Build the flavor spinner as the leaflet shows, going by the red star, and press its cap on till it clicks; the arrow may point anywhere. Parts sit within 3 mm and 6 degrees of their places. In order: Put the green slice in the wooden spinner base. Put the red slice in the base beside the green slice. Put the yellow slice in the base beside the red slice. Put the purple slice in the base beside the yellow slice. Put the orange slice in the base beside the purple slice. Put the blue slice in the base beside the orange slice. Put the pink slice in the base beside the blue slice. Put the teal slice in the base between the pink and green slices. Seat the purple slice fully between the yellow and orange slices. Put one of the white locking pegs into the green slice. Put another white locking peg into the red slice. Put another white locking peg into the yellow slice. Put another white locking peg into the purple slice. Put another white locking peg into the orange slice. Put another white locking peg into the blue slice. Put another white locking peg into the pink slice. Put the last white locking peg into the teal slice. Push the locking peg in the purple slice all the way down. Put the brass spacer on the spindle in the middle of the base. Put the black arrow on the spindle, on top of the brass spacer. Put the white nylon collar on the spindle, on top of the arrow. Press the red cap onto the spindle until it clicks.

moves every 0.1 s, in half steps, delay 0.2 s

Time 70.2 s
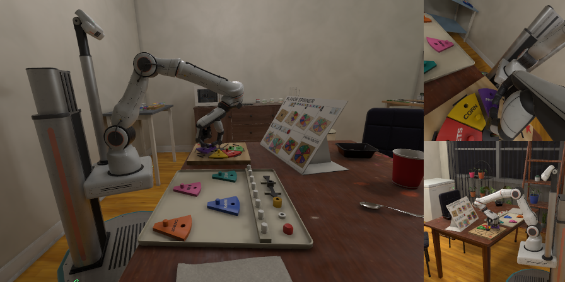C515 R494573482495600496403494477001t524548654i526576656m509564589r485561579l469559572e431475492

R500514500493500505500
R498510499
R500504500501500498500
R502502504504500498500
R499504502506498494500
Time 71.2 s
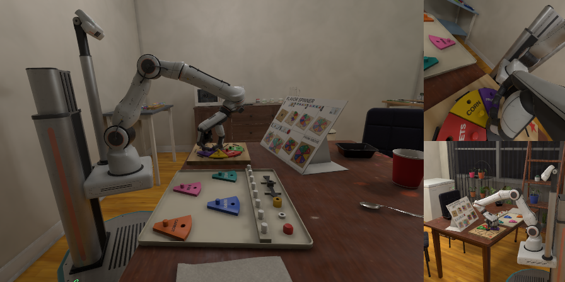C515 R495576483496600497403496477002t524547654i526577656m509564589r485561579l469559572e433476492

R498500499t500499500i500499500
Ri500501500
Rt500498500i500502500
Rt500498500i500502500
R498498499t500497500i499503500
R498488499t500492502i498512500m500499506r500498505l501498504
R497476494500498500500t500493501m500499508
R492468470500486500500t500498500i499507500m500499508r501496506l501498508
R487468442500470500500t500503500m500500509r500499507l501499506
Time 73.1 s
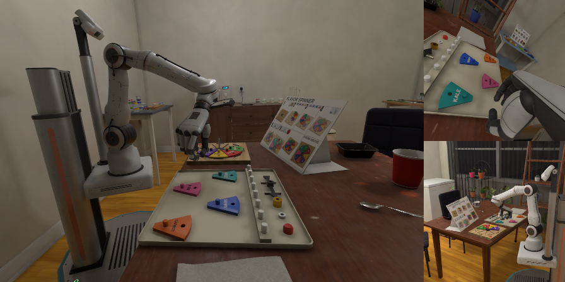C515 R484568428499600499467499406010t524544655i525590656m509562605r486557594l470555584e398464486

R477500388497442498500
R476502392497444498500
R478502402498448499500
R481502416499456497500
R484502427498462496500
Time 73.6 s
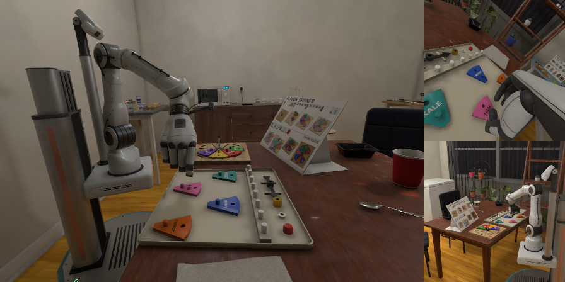C515 R478568399499600502521502402010t524544655i525590656m509562605r486557594l470555584e391463486

R485502434497466498500
R487500442497470498500
R490502446498472496500
R490504448498472496500
R490504448499472497500
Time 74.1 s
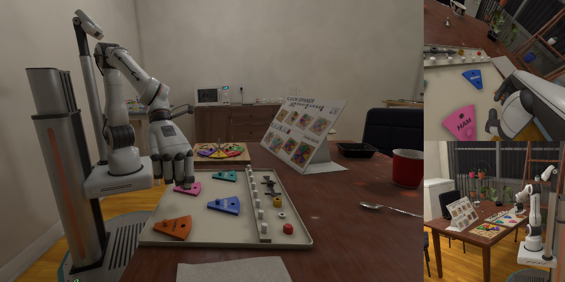C515 R475569381499600501551502414010t524544655i525590656m509562605r486557594l470555584e394464480

R490502448499474497500
R490504446499472497500
R489506443498470496500
R490508441499470497500
R491510444499472497500
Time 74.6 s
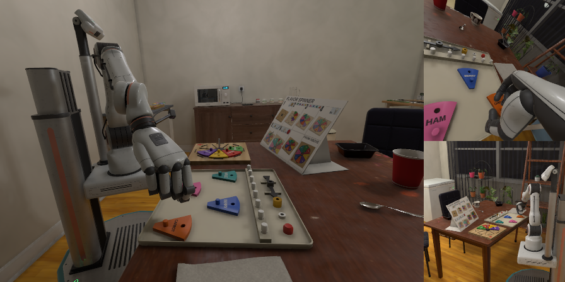C515 R471571364499600500575501434010t524544655i525590656m509562605r486557594l470555584e399467468

R490512448499474497500
R492512466499482497500
R495512481499490497500
R499508493
hold
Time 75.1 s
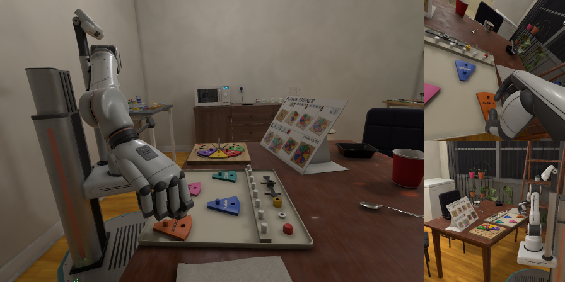C515 R469575354500600501585500448010t524544655i525590656m509562605r486557594l470555584e401471455

R499498502500500500500
R499498502
hold
hold
hold
R501498503
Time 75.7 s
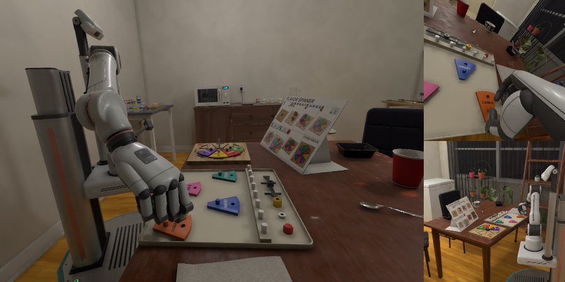C515 R469575354500600501585500448010t524544655i525590656m509562605r486557594l470555584e402472454

R502498504
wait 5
R499498502
hold
hold
R496506502
R494514503
R494520503
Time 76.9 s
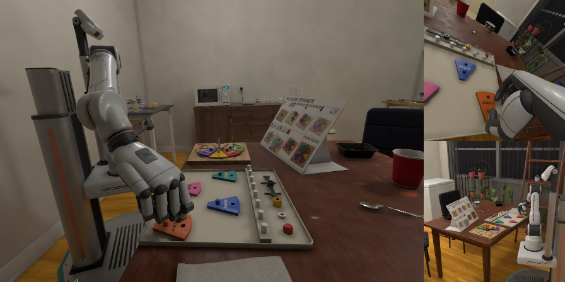C515 R469576354500600501586500448010t524544655i525590656m509562605r486557594l470555584e402472455

R496522502
R501518503
R502512501
hold
R499500502
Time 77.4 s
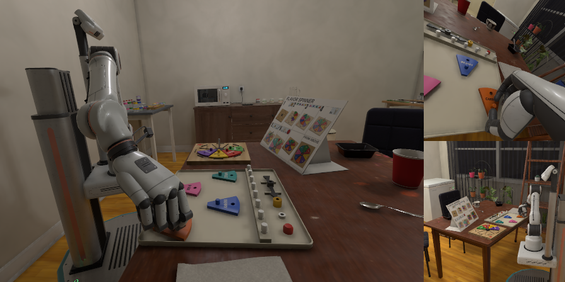C515 R469581354500600501585500448010t524544655i525590656m509562605r486557594l470555584e402472453

Ri500500501
hold
Rt500502500i500498501
Rt500505500i500495500
hold
Ri500495500
Rt500497500i500495500
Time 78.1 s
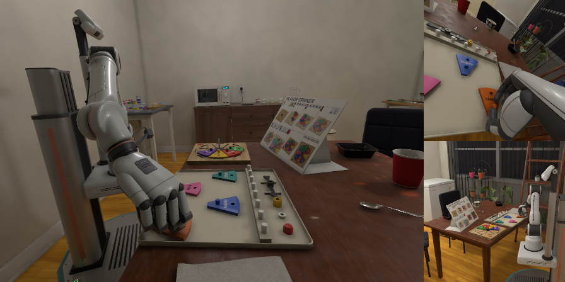C515 R468581354500600501585500448004t524548655i525586656m509562605r486557594l470555584e402472453

hold
Ri500495500
Ri500495500
hold
Ri500495500
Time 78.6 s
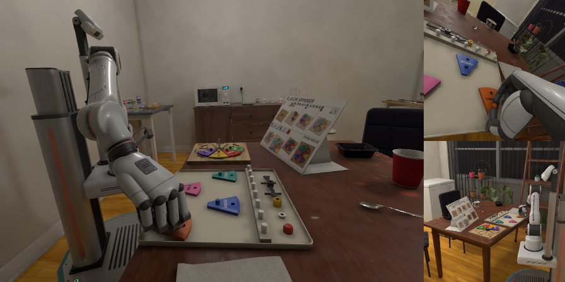C515 R469581354500600501585500448004t524545655i526579656m509562605r486557594l470555584e402472453

hold
Rt500502500i500499500
Rt501506499i501499499m500500499r500500499l500500499
Rt501509497i501496497m500500496r500500496l500500497
R501496503t501510496i501493496m500500495l501501496
R501486503t501508497m500500495r500500496l501501496
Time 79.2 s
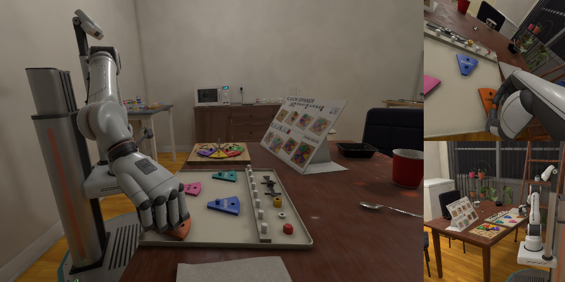C515 R468581354500600501585500448001t524547655i527577656m509562604r486557593l470555584e402472453

R500472504t501508497i501492497m500500495r500500496l501501496
R502458517500510500500m500500496r500500496
R504450532500522500500m500500496r500501496l500501497
R506456545499530502500m500500496r500501496l500501497
R508470551499532502500
